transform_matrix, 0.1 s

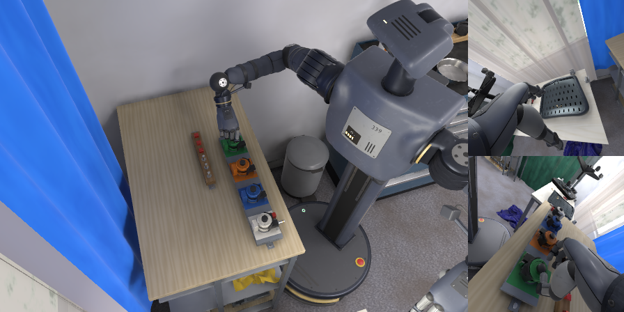R 238 -425 85, 0 2 -100, 41 91 2, 16, tips 17 25 107, 17 69 108, 6 44 73, -10 41 62, -22 40 58. L 380 360 400, 0 0 -100, -100 0 0, 96, tips 15 12 123, 21 -106 124, 4 -106 125, -13 -107 122, -28 -104 102. Base. Camera 809 235 1199, -38 -43 -82, -75 66 0
right matrix: -0.911 0.411 0.004 0.238 0.411 0.911 0.022 -0.425 0.006 0.021 -1.000 0.085; gripper: 0.016; thumb: 0.017 0.025 0.107; index: 0.017 0.069 0.108; middle: 0.006 0.044 0.073; ring: -0.010 0.041 0.062; little: -0.022 0.040 0.058
left matrix: 0.001 -1.000 -0.001 0.380 -1.000 -0.001 0.000 0.360 0.000 0.001 -1.000 0.400; gripper: 0.096; thumb: 0.015 0.012 0.123; index: 0.021 -0.106 0.124; middle: 0.004 -0.106 0.125; ring: -0.013 -0.107 0.122; little: -0.028 -0.104 0.102
base: 0.000 0.000 0.000

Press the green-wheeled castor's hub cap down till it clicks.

right matrix: -0.912 0.409 0.041 0.238 0.411 0.906 0.104 -0.426 0.005 0.112 -0.994 0.094; thumb: 0.017 0.024 0.107; index: 0.017 0.069 0.107; ring: -0.010 0.041 0.064; little: -0.022 0.040 0.059
